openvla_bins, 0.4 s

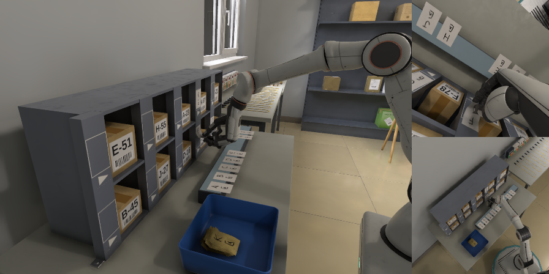R 8 -2 1055, -83 32 45, 42 90 14, 0, tips 21 54 177, 34 74 178, 9 76 178, -14 57 91, -30 56 83. Base. Camera 485, 1 -93 -36

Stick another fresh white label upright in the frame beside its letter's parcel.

135 126 124 132 124 140 0 128 128 128 128 128 128 128 128 128 128 128 128 128 128 128 128 128 128
